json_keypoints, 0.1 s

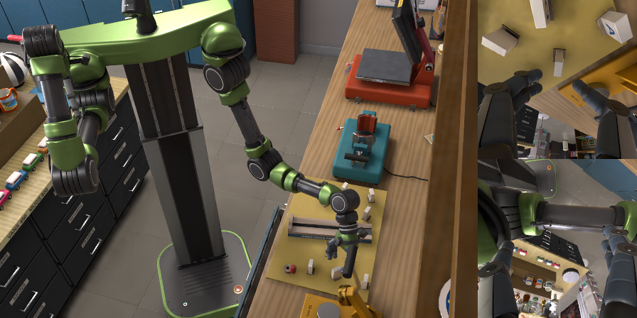R 229 -250 1618, 0 0 -100, 100 0 0, 126, tips 0 -75 146, 12 74 147, -12 74 147. L 572 438 966, 4 -26 -97, 99 16 0, 44, tips 0 31 146, 12 -30 147, -12 -29 146. Base. Camera 1437 -13 2437, -70 12 -70, 26 96 -8
{"right": {"points": [229.6, -250.2, 1737.6, 156.4, -250.3, 1617.7, 302.5, -250.3, 1617.5], "thumb": [0.0, -74.8, 145.6], "index": [11.5, 73.6, 146.7], "middle": [-11.5, 73.6, 146.7]}, "left": {"points": [567.0, 468.4, 1081.6, 603.0, 442.9, 965.6, 540.2, 432.5, 965.8], "thumb": [0.0, 31.2, 145.6], "index": [11.5, -29.7, 146.7], "middle": [-11.5, -29.5, 146.5]}, "base": [0.0, 0.0, 0.000]}

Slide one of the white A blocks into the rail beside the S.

{"right": {"points": [230.0, -250.7, 1737.5, 156.7, -250.6, 1617.7, 302.8, -250.6, 1617.4]}, "left": {"points": [566.6, 468.6, 1064.7, 598.1, 442.5, 948.7, 544.3, 433.6, 948.9], "thumb": [0.0, 26.2, 145.6], "index": [11.5, -24.7, 146.7], "middle": [-11.5, -24.5, 146.5]}}
